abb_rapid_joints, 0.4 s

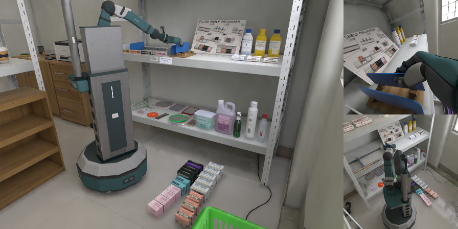R joints 108 15 110 -12 71, -107 -629 1031, 34 -80 -50, -92 -39 0, 0, tips 15 37 124, 24 50 125, 6 51 125. Torso joints 496. Base. Camera -1595 555 1253, 74 -54 -40, -60 -80 -1
MoveAbsJ [108.1,14.9,110.4,-11.7,70.9], vmax, fine, tool0;
g_MoveTo 0.0;
Set_thumb [15.3,36.8,123.6];
Set_index [23.9,50.0,125.0];
Set_middle [5.6,51.0,124.7];
Set_torso [495.8];
Set_base [0.0,0.0,0.0];

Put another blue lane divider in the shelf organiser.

MoveAbsJ [107.9,8.4,107.0,-1.4,71.0], vmax, fine, tool0;
Set_thumb [16.4,46.7,120.3];
Set_index [22.4,44.6,122.9];
Set_middle [5.4,46.1,122.3];
Set_base [-0.1,0.0,0.0];
